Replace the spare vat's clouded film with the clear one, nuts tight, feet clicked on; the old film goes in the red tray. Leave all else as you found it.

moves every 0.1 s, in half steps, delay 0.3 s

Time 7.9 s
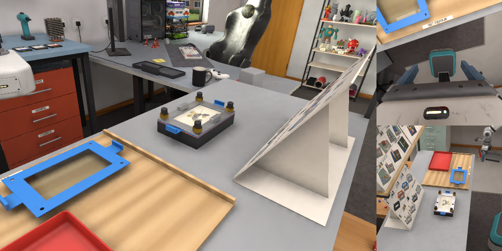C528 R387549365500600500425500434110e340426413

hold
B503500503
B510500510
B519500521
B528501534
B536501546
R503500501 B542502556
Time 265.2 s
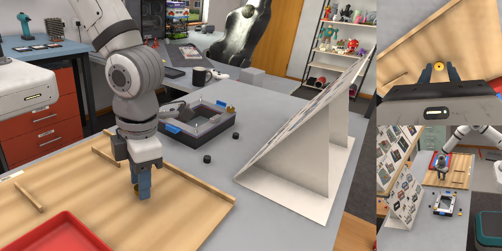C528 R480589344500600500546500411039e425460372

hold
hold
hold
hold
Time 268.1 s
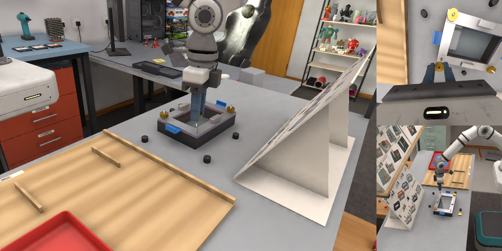C528 R509570391500600500532500595022e432459399

hold
R500500500
hold
hold
hold
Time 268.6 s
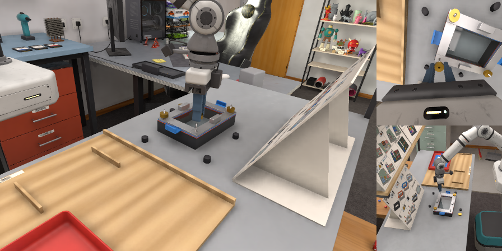C528 R509571392500600500529500596022e432459400

R496510501
R494522502
R497524503
R498518501
R498510501
hold
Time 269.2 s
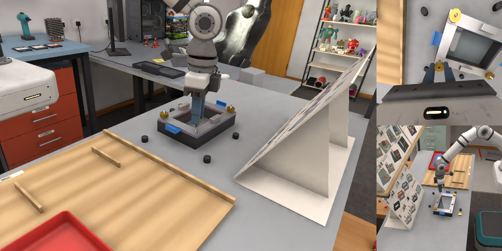C528 R508574392500600500529500596022e434461400

hold
hold
R500508500
R500518500
R500522500
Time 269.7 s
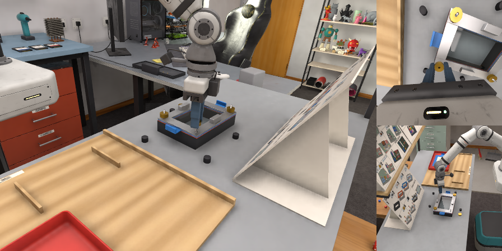C528 R508576392500600500529500596022e434461400

R500518500
hold
R500502500500508500500
R500502500500546500500
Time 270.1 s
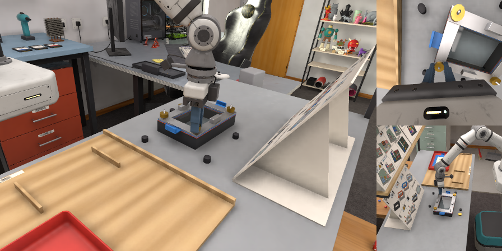C528 R508580392500600500529500596022e435463399

R500504500500590500500
R500504500500612500500
R500504500500616500500
R500504500500616500500
